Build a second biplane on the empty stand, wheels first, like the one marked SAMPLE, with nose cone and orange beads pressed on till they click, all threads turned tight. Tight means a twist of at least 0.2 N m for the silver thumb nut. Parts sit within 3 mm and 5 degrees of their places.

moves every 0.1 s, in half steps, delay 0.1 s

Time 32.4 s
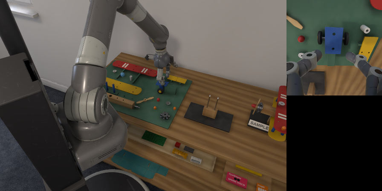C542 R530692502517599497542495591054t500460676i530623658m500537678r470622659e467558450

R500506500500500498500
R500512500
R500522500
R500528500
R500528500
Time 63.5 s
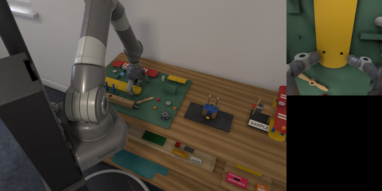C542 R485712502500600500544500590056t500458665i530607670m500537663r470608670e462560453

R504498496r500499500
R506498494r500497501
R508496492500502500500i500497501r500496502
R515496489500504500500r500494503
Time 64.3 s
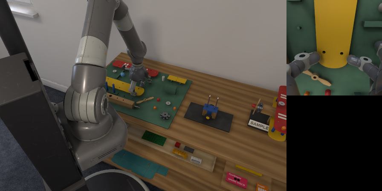C542 R489711499500600500547500588056t500458665i530597675m500537663r470599674e465558451

R519504485500506500500
R517506487
R512506491500504500500
R506506494
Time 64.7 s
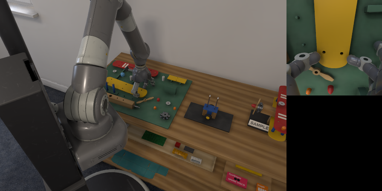C542 R494711495500600501551499586056t500458665i530595676m500537663r470596676e468558450

R504506496
R502506496
hold
hold
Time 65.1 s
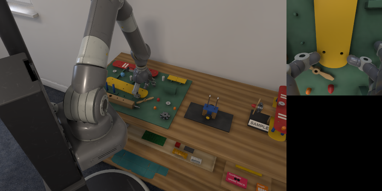C542 R495711495501600502551498586056t500458665i530595676m500537663r470596676e469558450

Rt500504499m500495499r500499500
R500504496t500499500i500499500m500499500r500499500
R500500496t500498502i500499500m500502502r500500501
R500498498t500498504i500499500m500503505r500500501
R500494500t500497505m500504506
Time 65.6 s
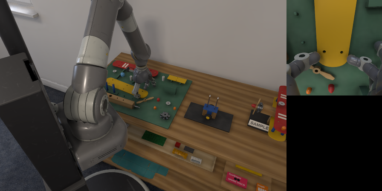C542 R495711494500600501552499586058t500457666i530595675m500538664r470598676e469557450

R498490500t500500502r500501499
R490484506i500502499m500501503r500501499
R479478513500500500500t500501499i500516492m500500501r500512493
R463474522502500498500i500519490r500516490
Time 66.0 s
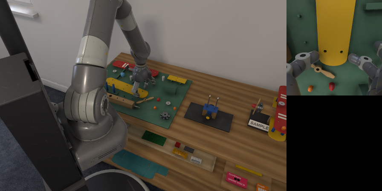C542 R494708495500600501552499585063t500456670i530596675m500542670r470598675e467556449

R446476531504500496500i500522486r500516490
R432480539504500496500t500501499i500516489r500515490
R426484544506498496500i500511491r500513490
R432486541i500506495
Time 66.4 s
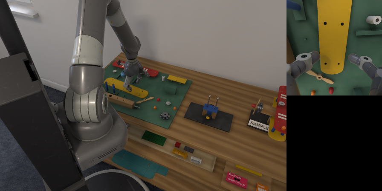C542 R481703503502600504552496585062t500456668i530620661m500542670r470617664e458554448

R442488533504500498500i500502498e450502502
R459492524504500498500i500505496r500503497
R473496515i500505496
R490498508r500501499
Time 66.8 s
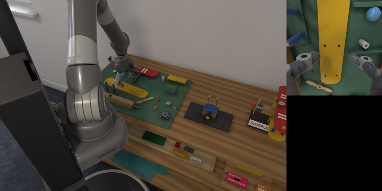C542 R470701510504600507551492586061t500457668i530623659m500542670r470624658e447554448

hold
R500500500
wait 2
R500504500
R500510500498500502500
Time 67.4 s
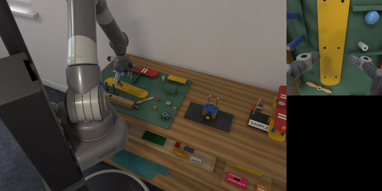C542 R469701510504600507551492586061t500457668i530623658m500542670r470625657e446554448

R502520500496500504500
R502528500494500504500
R500534500492500504500
R500534500494500504500
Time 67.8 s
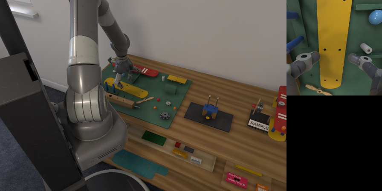C542 R469705510502600504551496586061t500457668i530623658m500542670r470625657e448557451

R502530500
R500522500498500502500
R498514500
R500512500t500501498m500496494
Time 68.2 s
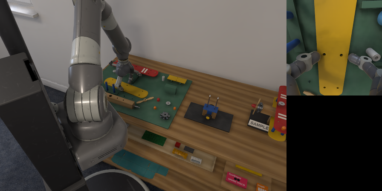C542 R469711510500600500551500586061t500458668i530623658m500542670r470625657e450563455

R500514500t500504493m500495493
R500516500m500495492
Rt500504495m500501502
hold
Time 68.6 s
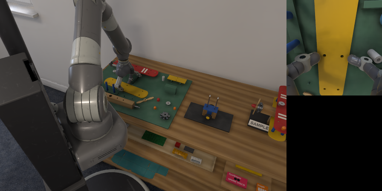C542 R469713510499600499551501586058t500458663i530623658m500539664r470625657e450564456

Rt500505498
R500504500t500504502m500495498
R500498500t500504504i500499501m500491496r500496503
R502492500i500497503r500493506
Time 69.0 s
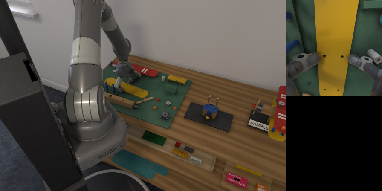C542 R469713510500600500551500586059t500458661i530623658m500540666r470625657e450563456

R502480502t500505501i500495504m500491496r500493506
R500468500t500506499i500494505r500493506
R500462500t500508497i500494505m500492497r500492506
R500462500i500492506m500491497r500492506
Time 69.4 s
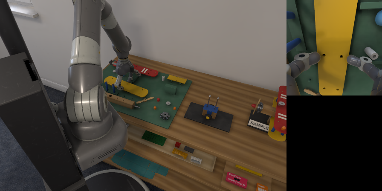C542 R469709510500600500551500586056t500458665i530619662m500537663r470618663e450561454

R500470498t500509497m500490497r500492505
R500480500i500495504m500489497r500492505
R500490500t500509497i500494504r500492505
Ri500494504r500492505
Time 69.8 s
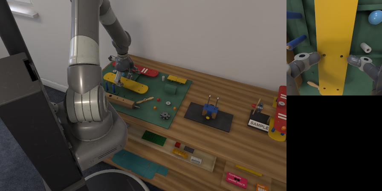C542 R469702510500600500551500586056t500458665i530611668m500538663r470608669e449557451

Ri500496502r500492504
Ri500497502r500495502
R502498498
R506490496500498500500i500496502r500496502
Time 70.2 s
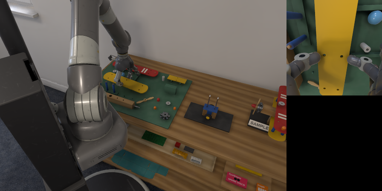C542 R469702510500600500551500586056t500458665i530606671m500538663r470600674e449556450

R514480493500494500500i500498501
R531466485500486500500
R547458478500480500500t500509496i500498501
R564454469498474500500
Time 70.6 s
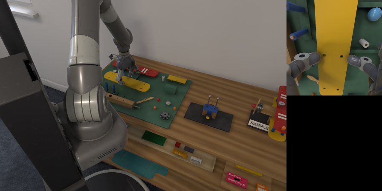C542 R473697509500600500546500589056t500458665i530603673m500538663r470595676e452553448

R576456462498468500500
R582462462498464502500
R584468460498464502500i500498501m500489498
R584474460498466500500
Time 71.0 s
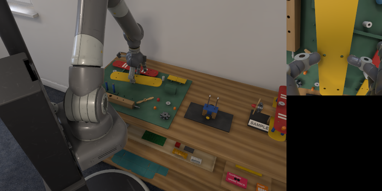C542 R486689502500600500527500596056t500459664i530601674m500538663r470595677e462546440

R584476460498466500500e539488476
R582478460496464500500
R582480460496464500500
R584482460498466500500
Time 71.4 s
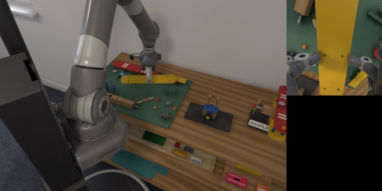C542 R505683493500600498500502600056t500459664i530600675m500539664r470595677e472543434

R584482460498466500500
R584482460498464498500
R584484460498464498500
R582484460498466500500
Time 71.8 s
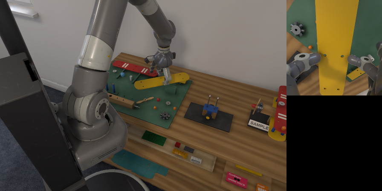C542 R526678483501600497468503595056t500459664i530600675m500539664r470595677e482541428

R582486460498466500500
R584486460498466498500
R582488460500466498500
R584488460500464498500
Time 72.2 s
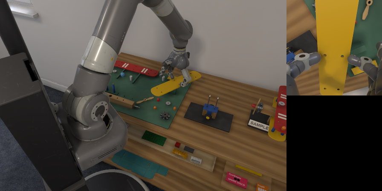C542 R545675474502600496443505582056t500459664i530600675m500539664r470595677e491542422

R584488460498464498500
R584488460498466498500
R580490460500466498500
R572490463500468498500e533512482
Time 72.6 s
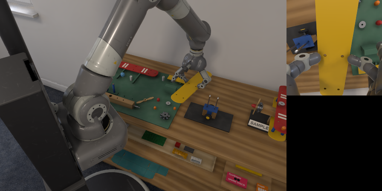C542 R564673465504600496423506563056t500459664i530600675m500539664r470595677e501544417

R562492469498474498500e527512487
R543494480500482498500e520510491
R529496487500490498500
R512498493500494500500
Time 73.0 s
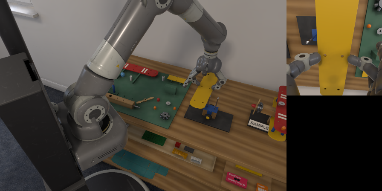C542 R577671458505600497412506546056t500459664i530599675m500539664r470595677e507546413

R504500498500498500500
R500500500
hold
hold
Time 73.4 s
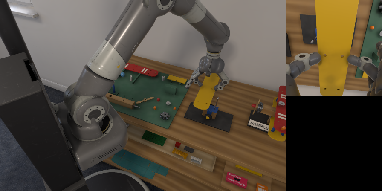C542 R579671457506600497410506544056t500459664i530599675m500539664r470595677e508547412

hold
R502500496
R506502490
R515504483502500502500
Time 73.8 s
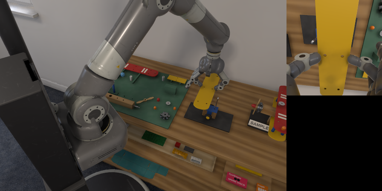C542 R579671456506600497410507544056t500459664i530599675m500539664r470595677e508547412

R519506477
R521508473502500502500
R521510471502500502500
R519510477
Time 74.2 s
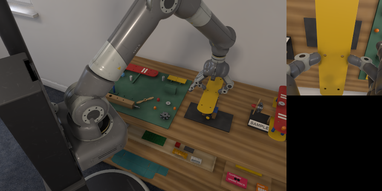C542 R584673451504600498410504544056t500459664i530599675m500539664r470595677e511548410

R513510485500500502500
R506510492
R502510496
R500510498
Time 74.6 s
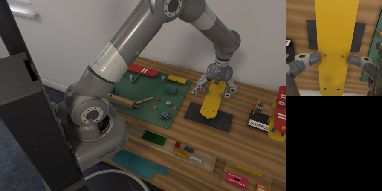C542 R586675448503600498410503544056t500459664i530599675m500539664r470595677e514550408

R500508500
R500506500
hold
hold
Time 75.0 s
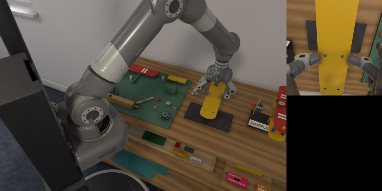C542 R586677448503600498410503544056t500459664i530599675m500539664r470595677e514550409

R500500500
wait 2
R500500500
R500502500
R500504500
R500506500
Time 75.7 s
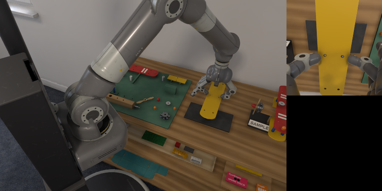C542 R586677448503600498410503544056t500459664i530599675m500539664r470595677e515551409

R500506500
R500504500
R500504500
R500502500500500502500
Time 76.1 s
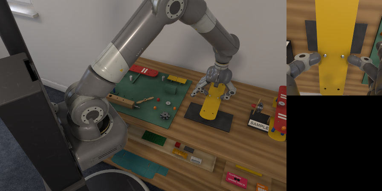C542 R586679448503600498410503544056t500459664i530599675m500539664r470595677e515551409

hold
R500500500
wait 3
R498502500
R498508500
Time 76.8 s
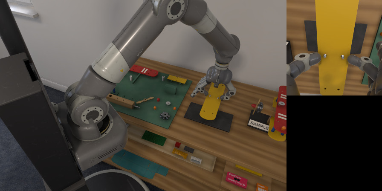C542 R586679448502600498410503544056t500459663i530599675m500539665r470595677e516552409

R500514500
R500520500
R500524498
R500528498
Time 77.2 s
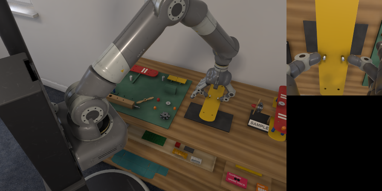C542 R586682448502600498410503544056t500459663i530599675m500539665r470595677e517553410

R500532500
R500532500
R498532500
R500530500
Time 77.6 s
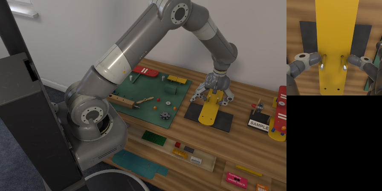C542 R586689448502600498410502544056t500459663i530599675m500539665r470595677e519556411

R500528500
R500522500
R500516500
R500510500
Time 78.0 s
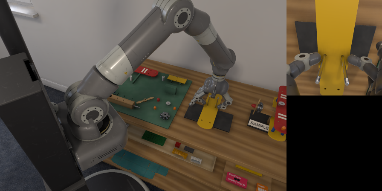C542 R586695448502600498410502544056t500459663i530599675m500539665r470595677e522560412

R500506500
hold
hold
Rt500506498i500499500m500491497
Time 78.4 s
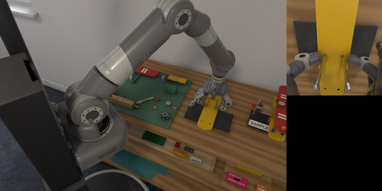C542 R586697448502600498410503544056t500459663i530599675m500539665r470595677e522561412

R498498500t500502499m500497499
R498496500t500499501i500501500m500501501
R500494500t500498503i500501500m500502503
R500490500
R500484500t500500501i500508495m500501503r500510495
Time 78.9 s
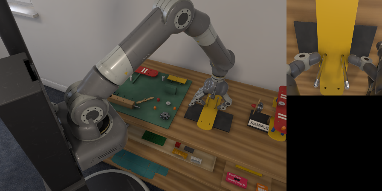C542 R586696448502600498410503544059t500458665i530600675m500540666r470595677e522560412

R500472500i500513492r500517491
R500456500i500514491r500521487
R500440500t500500501i500514490r500519486e474468493
R498434500t500499500i500511491m500499500r500512491e472466493
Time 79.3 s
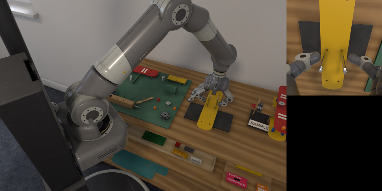C542 R586690448502600498410503544059t500458666i530611668m500541668r470609669e520557411

R498436502500500500500i500510491r500509492e475470489
R500444500i500507494r500505496e481476489
R502460500r500503497e486484493
R500476500e492492496
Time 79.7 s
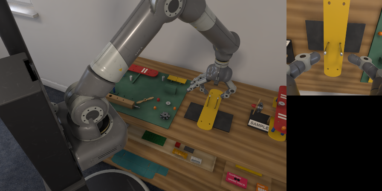C542 R586675448503600499410503544060t500457666i530623658m500540668r470623658e514550408

R500488500r500501499e496496498
Re498500500
hold
hold
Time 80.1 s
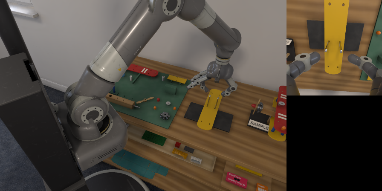C542 R586672448502600499410503544060t500457666i530625657m500540668r470624657e513548408

hold
Rt500493505i500495504m500507504r500496504
Rt500477512i500485512m500522511r500485512
Rt500464512i500474517m500534511r500475517
Rt500457506i500472517m500541506r500470518
